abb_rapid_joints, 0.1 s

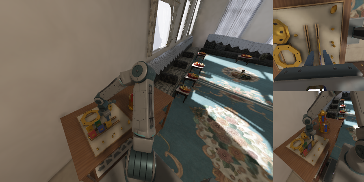R joints -128 -43 -119 121 -52 48 131, 482 -13 152, 0 0 -100, -100 0 0, 30. Torso joints 531. Base. Camera -13 122 795, 58 -54 -61, -68 -74 1
MoveAbsJ [-128.0,-42.9,-119.4,121.0,-51.6,47.7,130.7], vmax, fine, tool0;
g_MoveTo 29.9;
Set_torso [531.4];
Set_base [0.0,0.0,0.0];

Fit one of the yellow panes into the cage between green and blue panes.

MoveAbsJ [-129.6,-44.3,-121.6,121.3,-53.7,46.1,132.3], vmax, fine, tool0;
